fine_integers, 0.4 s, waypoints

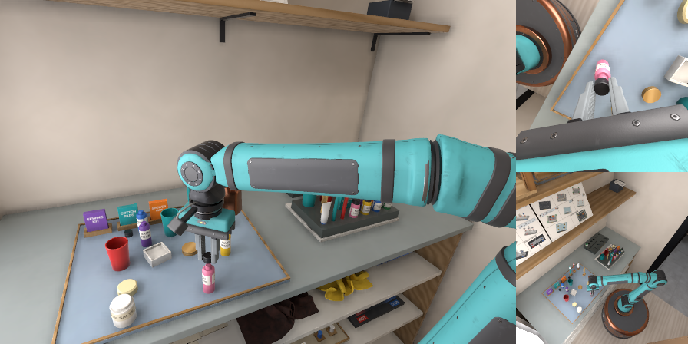R 387 281 118, 0 0 -100, 66 75 0, 22. Camera -88 405 557, 81 -41 -42, -43 -90 5
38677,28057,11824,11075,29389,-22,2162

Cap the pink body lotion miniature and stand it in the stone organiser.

38781,28059,11525,5630,30914,-40,0
